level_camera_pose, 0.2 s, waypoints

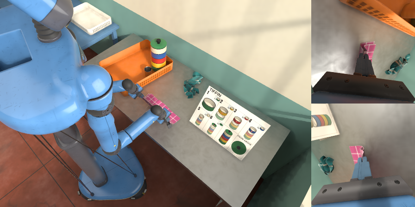R 73 1213 734, 33 89 30, -66 45 -60, 2. L -109 1211 933, 33 89 30, 66 -45 60, 2. Base. Camera 1298, 0 81 58, 100 1 0
R518803433533589530434545440002 L473803483533589530566455560002 B500500500

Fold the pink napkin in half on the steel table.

R510813425543581539440558445001 L464813475543581539560442555001 B500499500
